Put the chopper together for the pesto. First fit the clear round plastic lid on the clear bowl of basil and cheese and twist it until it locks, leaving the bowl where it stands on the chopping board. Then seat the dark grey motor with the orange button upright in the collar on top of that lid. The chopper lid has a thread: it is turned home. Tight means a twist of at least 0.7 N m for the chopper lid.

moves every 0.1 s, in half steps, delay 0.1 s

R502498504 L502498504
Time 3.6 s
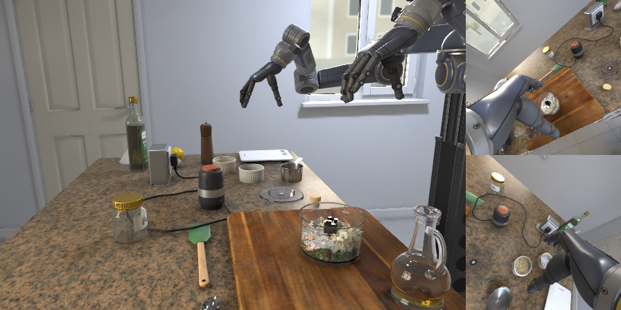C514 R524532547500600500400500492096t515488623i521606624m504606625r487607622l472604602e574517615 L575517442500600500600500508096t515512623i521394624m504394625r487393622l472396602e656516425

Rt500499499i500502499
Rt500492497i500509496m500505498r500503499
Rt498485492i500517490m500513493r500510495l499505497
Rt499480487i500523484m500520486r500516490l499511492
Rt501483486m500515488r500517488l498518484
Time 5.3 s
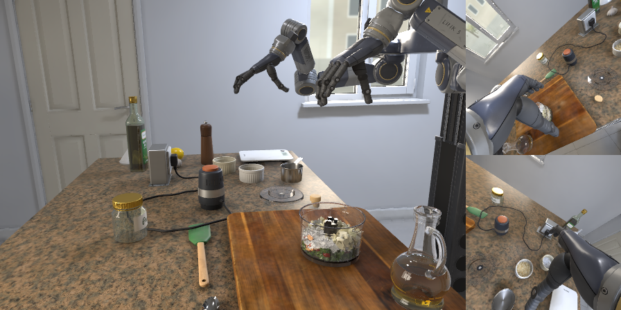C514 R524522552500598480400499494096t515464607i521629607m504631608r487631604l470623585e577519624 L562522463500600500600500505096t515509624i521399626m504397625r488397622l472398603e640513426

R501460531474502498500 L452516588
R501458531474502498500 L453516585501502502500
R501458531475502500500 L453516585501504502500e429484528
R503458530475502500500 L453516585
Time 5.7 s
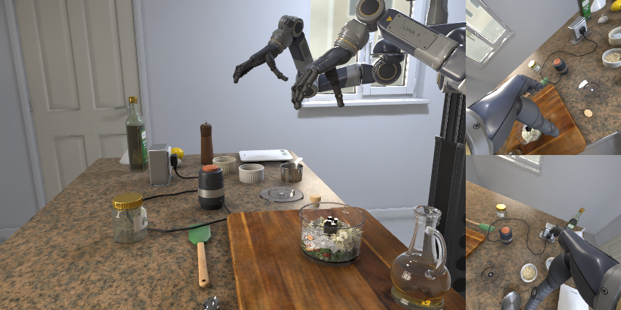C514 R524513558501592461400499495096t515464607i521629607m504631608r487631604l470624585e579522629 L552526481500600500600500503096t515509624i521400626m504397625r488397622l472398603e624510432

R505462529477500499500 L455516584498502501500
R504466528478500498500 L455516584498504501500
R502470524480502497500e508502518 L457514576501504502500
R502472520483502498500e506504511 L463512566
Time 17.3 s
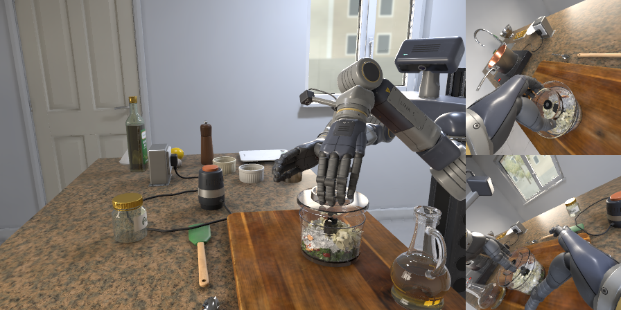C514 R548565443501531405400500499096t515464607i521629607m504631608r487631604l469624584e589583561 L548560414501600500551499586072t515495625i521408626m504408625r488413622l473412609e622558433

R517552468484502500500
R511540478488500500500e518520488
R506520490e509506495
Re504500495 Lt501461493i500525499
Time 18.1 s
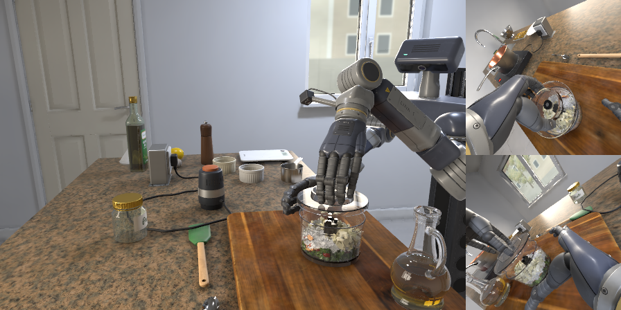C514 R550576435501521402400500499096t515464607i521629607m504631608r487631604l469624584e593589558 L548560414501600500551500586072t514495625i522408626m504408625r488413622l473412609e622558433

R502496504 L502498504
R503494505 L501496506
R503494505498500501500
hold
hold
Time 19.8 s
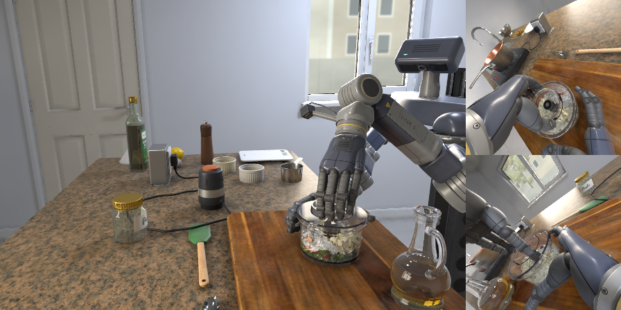C514 R550580420499521402400500501096t515464607i521629607m504631608r487631604l469624584e609575541 L548568414500600500551500586072t515495625i521408626m504408625r488413622l473412609e623564432

hold
Rt500504503i500496504m500495504r500496504l502496505
Rt500505505i500495505m500494505r500495504l502495506
Rt500504504i500495505r500495504
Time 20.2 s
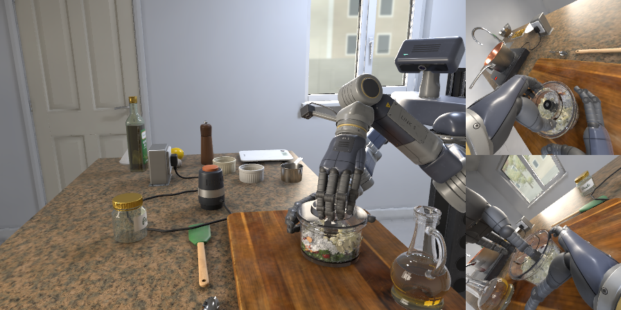C514 R551580420499521402400500501096t515465608i521628609m504628610r487629606l470622587e609575541 L548568414500600500551500586072t515495625i521408626m504408625r488413622l473412609e623564432

Rt500503503i500493505m500495504r500495504l501495505
Rt500503502i500493505m500495504r500496504l501495505
Rt500503502i500493505m500495504r500496504l500495505
Rt500503502i500494504m500495504r500495504l500495504
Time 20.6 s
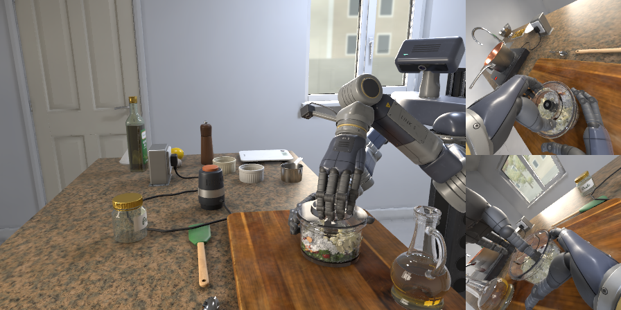C514 R551580420499521402400500501096t515470612i521620615m504622616r487623611l472616593e609575541 L548568414500600500551500586072t515495625i521408626m504408625r488413622l473412609e623564432

Rt500503502i500499500m500495503r500494504l500495504
Rt500503502m500494504r500494504l500495504
Rt500504502m500494503r500495504l500495504
Rt500505503m500499500r500495503
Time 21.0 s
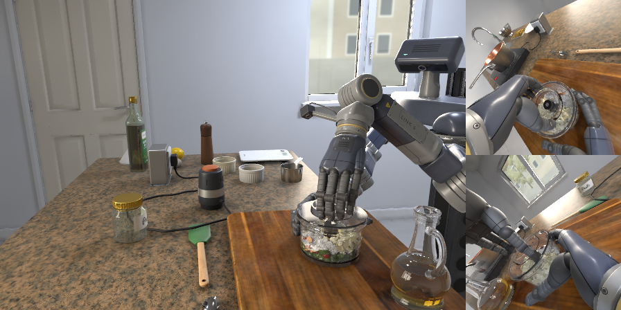C514 R550580420499521402400500501096t515474615i521619616m504617620r487616616l472610598e609575541 L548568414500600500551500586072t515495625i521408626m504408625r488413622l473412609e623564432

Rt500505503i500501500m500500499r500494503l500493504
Rt500505503r500493503l500494504
Rt500504502r500499500
Rt500504502l500499501
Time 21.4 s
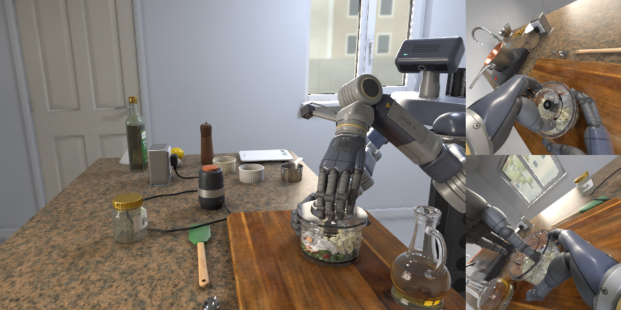C514 R550580420499521402400500501096t515480619i521620616m504617619r487612619l472603603e609575541 L548568414500600500551500586072t515495625i521408626m504408625r488413622l473412609e623564432

hold
Rt500504502l501497502
Rt500504502r501500500
Rt500503502r501500500
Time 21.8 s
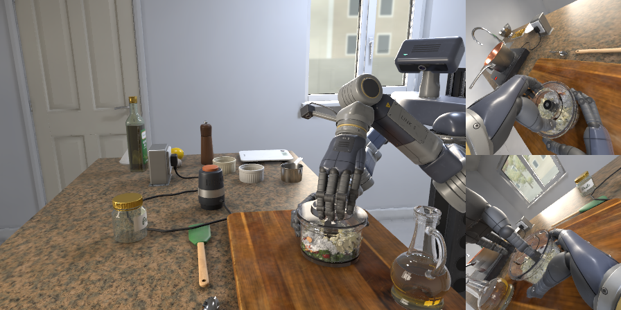C514 R550580420499521402400500501096t515484620i521620616m504617619r487613618l472600604e609575541 L548568414500600500551500586072t515495625i521408626m504408625r488413622l473412609e623564432

Rt500503502r500500501l500498501
Rr499500500l500501499
Rt500505502l500502499
Rt500505502r500499500
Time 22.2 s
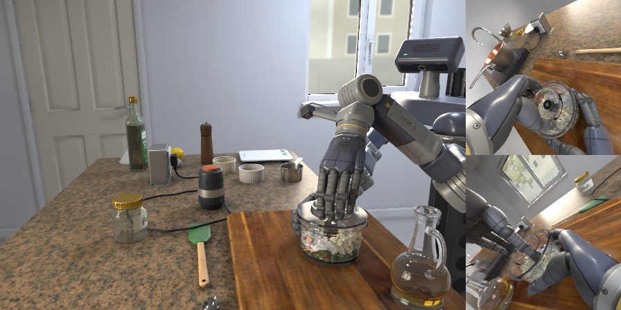C514 R550580420499521402400500501096t515487623i521620616m504617619r487614618l472599605e609575541 L548568414500600500551500586072t515495625i521408626m504408625r488413622l473412609e623564432

Rl500506497
Rt500503501
Rt500506500
Rt500503500
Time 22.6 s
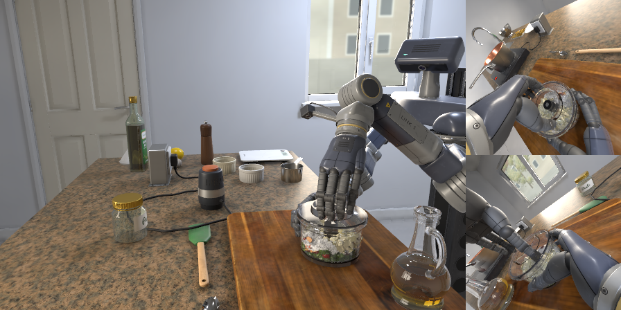C514 R550580420499521402400500501096t515491624i521620616m504617619r487614618l472605602e609575541 L548568414500600500551500586072t515495625i521408626m504408625r488413622l473412609e623564432

Rt500508502i500495503m500498501r500498501l500504497
Rt501524504i500487505m500493502r500496501
Rt502541502i499480507m500488503r500494502
Rt502546500i500479506m500488502r500494502
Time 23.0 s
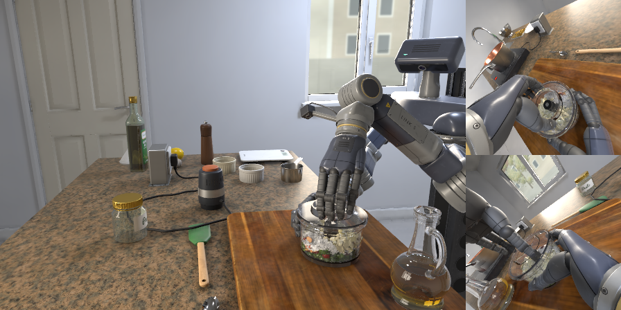C514 R550580420499521402400500501096t515494625i521618617m504617619r487613618l473607601e608575541 L548568414500600500551500586072t515495625i521408626m504408625r488413622l473412609e623564432

hold
Rt502544500
Rr501494502 Lt504461493i499526499
hold
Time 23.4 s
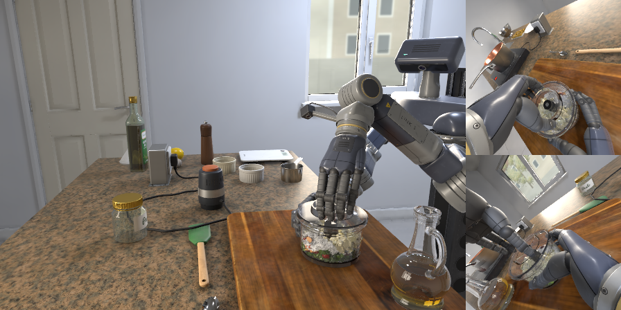C514 R551580420499521402400500501096t514495625i521617617m504616619r487612618l473607601e608575541 L548568414500600500551500586072t515495625i521408626m504408625r488413622l473412609e623564432

hold
hold
hold
hold
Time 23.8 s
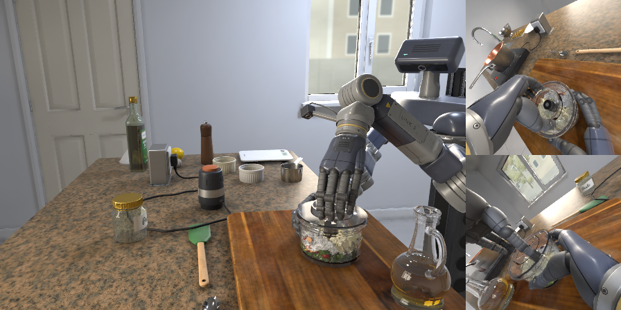C514 R551580420499521402400500501096t514495625i521617617m504616619r488612618l473607600e608575541 L548568414500600500551500586072t515495625i521408626m504408625r488413622l473412609e624564432

hold
L502504504500504500500
L504510503500514500500
L504514503502526499500
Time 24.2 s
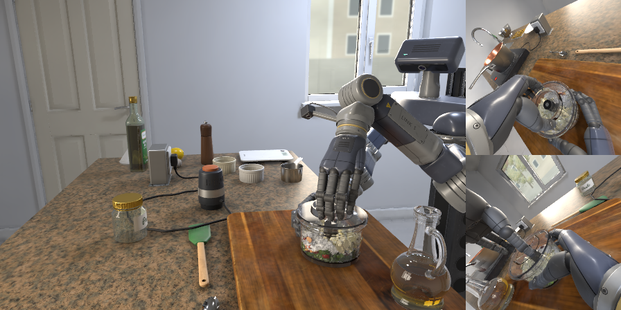C514 R551580420499521402400500501096t514495625i521617617m504616619r488612618l473607600e609575541 L548568414500600500553501585072t516495625i521407626m504408625r488413622l473412609e624565431

L502518504502534499500
L502520504501540497500
L502522504501540497500t501459492i500524499m501514499
Rt503543500i499481506m501488502r500494502 L503524505502540499500
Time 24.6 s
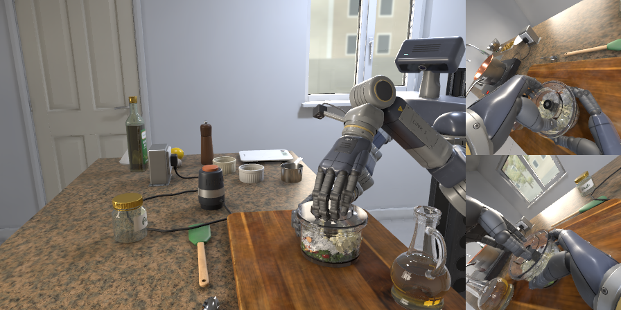C514 R551580420499521402400500501096t515495625i521617617m504616619r488612618l473607600e609575541 L549568414500600500573500568072t517494625i521407625m504408625r488413622l473412609e627568430

L503524505502540499500
L502526504501540497500r500506500
L502526504499542498500
L501524506499542498500
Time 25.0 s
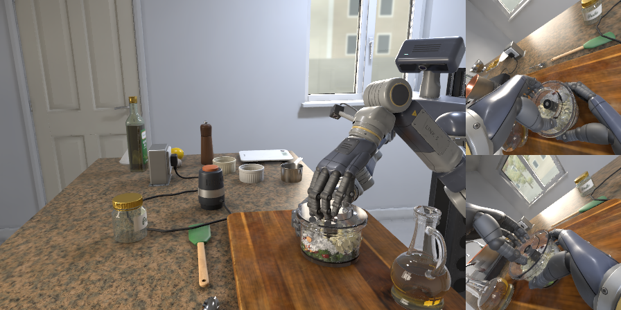C514 R551580420499521402400500501096t515495625i520617617m504616619r487612618l473608600e609575541 L549568414500600500589500545072t518493625i520406625m503407625r487414622l473412609e629570430

L501526506501538497500t500460493r500502500
L501524506502532499500
L501524506502522499500
L499526507502516499500
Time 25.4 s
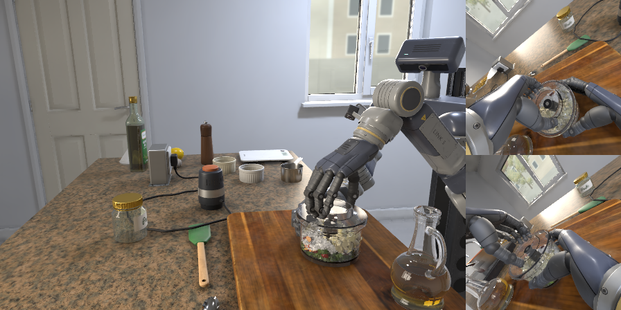C514 R551580420498521402400500502096t515495625i520617617m504616619r487612618l473608600e609575541 L549568414500600500597500524072t521493625i519406625m502407625r487415622l473412609e629570430

L500526509500514500500
L500524509500514500500
L502526508502514499500
L502526508502514499500
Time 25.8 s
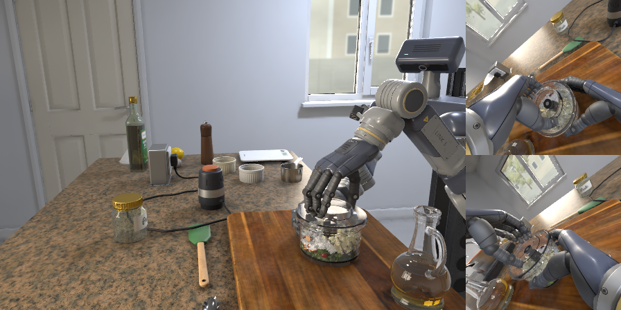C514 R551580421497521402400500503096t515495625i520617617m504616619r487612618l473608600e609575541 L549568414500600500598500518071t521493625i519405625m502407625r487415622l473412609e629570430

L502526508502514499500
L502526508502512499500
Rt502543500i501481506m501488503 L502524508502512499500
L502526508502514499500
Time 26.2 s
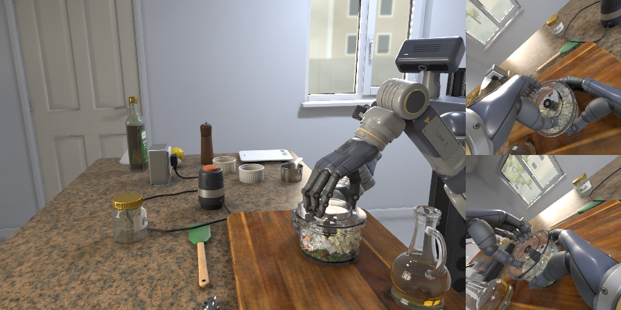C514 R550580421497521402400500503096t515495625i520617617m503616619r487612618l472608600e609575541 L549568414500600500599500513071t521493625i519405625m502407625r487415622l473412609e628570430

L502526508500514500500
L502526508502514499500
L502526508502520499500
L502526508502524499500
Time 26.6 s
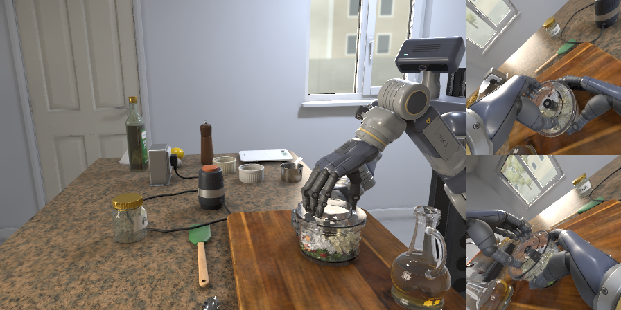C514 R550580421497521402400500503096t514495625i520617617m503616619r487612618l472608600e609575541 L549568414500600500600500507071t521493625i519405625m502407625r487415622l473412609e628569430

L502526508502526499500
L502526508502524499500i502526500r501500500
R501500502500500500500 L500500500500500500500r501498500
hold
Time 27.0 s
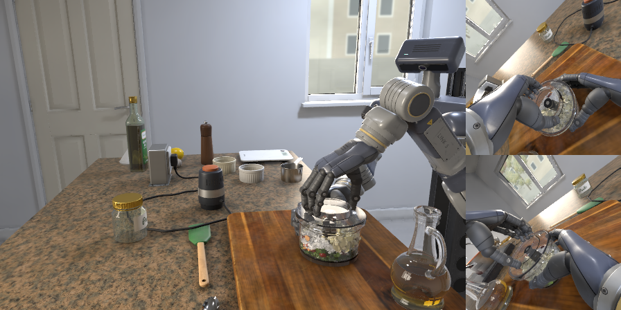C514 R550580421496521402400500504096t514496625i520617617m503616619r487612618l472608600e608575541 L549568414500600500600500498070t526491625i518404625m501407625r486415622l473412609e627568430

Lt495462492m502514499r501501500
Rt502541500i500482506m500487503r500494502 Lr501506500
hold
Lt498462492r500502500
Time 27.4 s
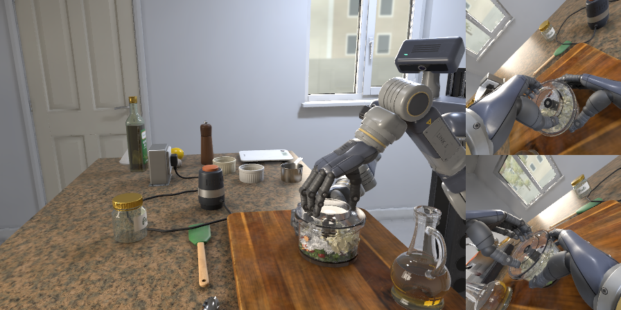C514 R550580421495521402400500505096t515496625i521617617m504616619r487612619l472608600e608575541 L548568413500600500600500501071t523492625i519405625m502407625r487415622l473412609e627568430

Lr500499500
hold
Lt499462492r500502500
Li501526500r500504500
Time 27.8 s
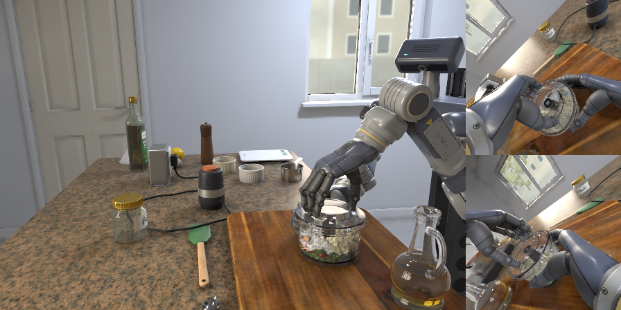C514 R550580421495521402400500505096t515496625i521617617m504615619r487612619l472608600e608575541 L548568413500600500600500501071t524492625i519404625m502407625r487414622l473412609e627568430

hold
Lt499462492r500501500
Lr500499500
hold
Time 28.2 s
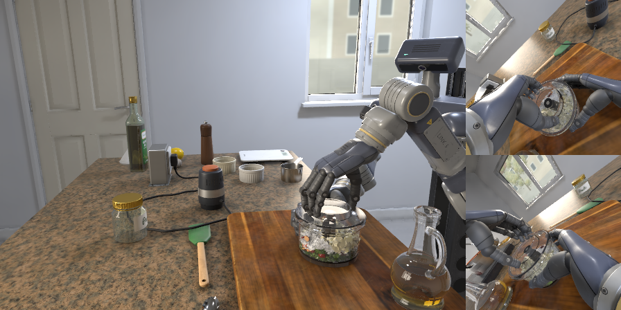C514 R550580421496521402400500504096t515496625i521617617m504615619r487612619l472608600e608575541 L548568413500600500600500500071t524492625i519404625m502407625r487415622l473412609e627568430

Lt500462492i500526500r501502500
hold
hold
hold
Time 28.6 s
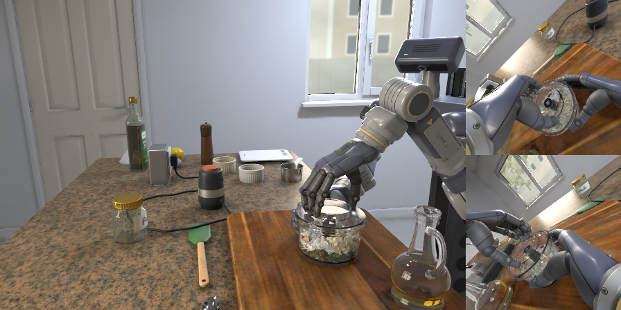C514 R550580421496521402400500504096t514496625i521617617m504615619r487612619l472608600e608576541 L549568413500600500600500500071t525491625i518404625m501407625r487415622l473412609e627568430

hold
hold
hold
hold
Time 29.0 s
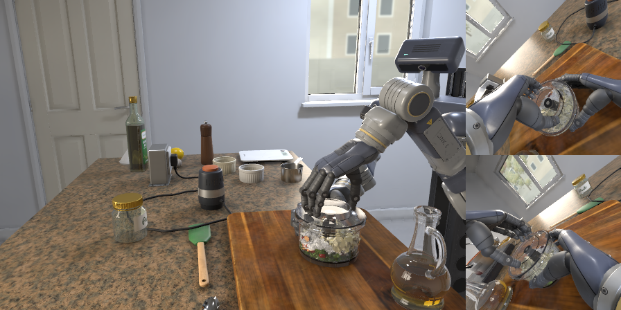C514 R550580421496521402400500504096t514496625i521617617m504615619r487612619l472608600e608576541 L549568413500600500600500500071t525491625i518404625m501407625r487415622l473412609e627568430

Lt501462492r500501499
hold
hold
Lr500499500
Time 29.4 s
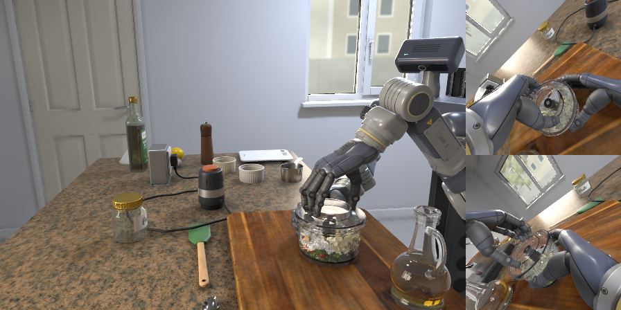C514 R550580421496521402400500504096t514496625i521617617m504615619r487612619l472608600e608576541 L549568413500600500600500500071t525491625i518404625m501407625r487415621l473412609e627568430

hold
hold
Lt501462492r500502500
hold
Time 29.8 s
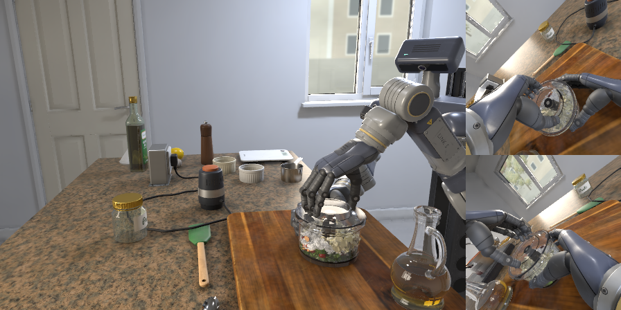C514 R550580421496521402400500504096t514496625i521617617m504615619r487612619l472608600e608576542 L549568413500600500600500500071t526491625i518404625m501407625r487414621l473412609e627568430

hold
Lr501500500
hold
hold
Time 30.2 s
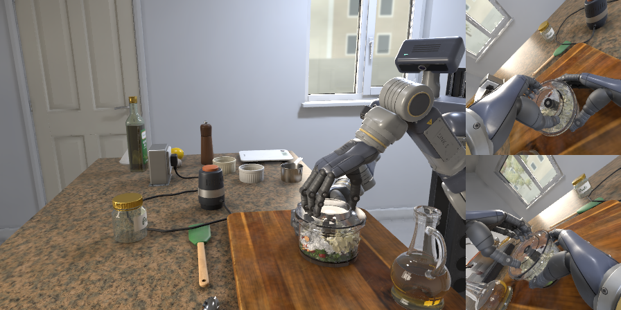C514 R550580421496521402400500504096t514496625i521617617m504615619r487612619l472608600e608576542 L549568413500600500600500500071t526491625i518404625m501407625r487415621l473412609e627568430

hold
hold
hold
hold
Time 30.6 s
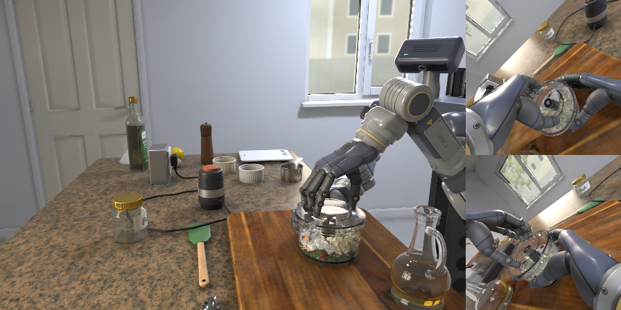C514 R550580421496521402400500504096t514496625i521617617m504615619r487612619l472608600e608576542 L549568413500600500600500500071t526491625i518404625m501407625r487415621l473412609e627568430

hold
hold
hold
hold
